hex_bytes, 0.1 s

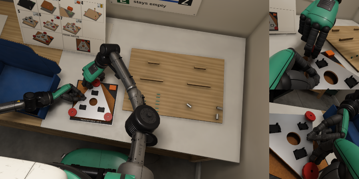R -181 1093 385, 0 100 0, -85 0 -52, 41, tips 15 19 124, 23 74 126, 7 75 125, -10 40 66, -22 39 59. L -241 1103 308, 74 61 -28, -36 1 -93, 0, tips 16 -50 122, 17 -56 127, 6 -45 63, -10 -43 56, -22 -42 51. Base. Camera 1146, 0 95 31, 100 0 0

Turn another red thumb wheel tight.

800800800800800800ADE8018128008007DD8008007E3800800800800800800800800800800800800800FFF800800800800800800800800800800800800800800800800800800
